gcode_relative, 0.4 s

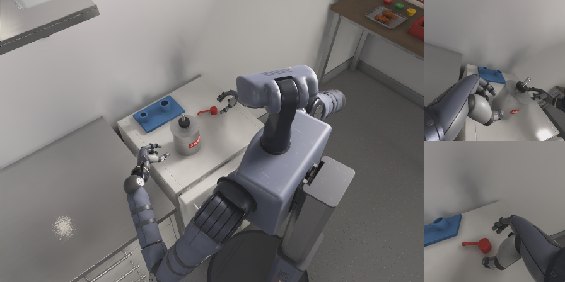R 517 -401 49, 56 52 -65, 69 -73 0, 66, tips 15 6 125, 24 87 125, 6 87 125, -10 40 66, -22 39 59. L 495 25 166, -19 -88 -44, -98 22 -2, 22, tips 15 -21 124, 15 -73 125, 6 -44 74, -10 -41 66, -21 -39 60. Base. Camera -149 509 1220, 39 -48 -79, -80 -60 -3

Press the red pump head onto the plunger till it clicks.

T1 G91 G1 X3.9 Y2.8 Z-4.2 A0.0 B0.0 C0.0 S59.7
T1 M100 (thumb) 0.3 3.7 0.0
T1 M100 (index) -0.1 -3.6 0.0
T1 M100 (middle) 0.0 -3.6 -0.7
T2 G91 G1 X0.0 Y0.0 Z0.0 A0.0 B0.0 C0.0 S22.3
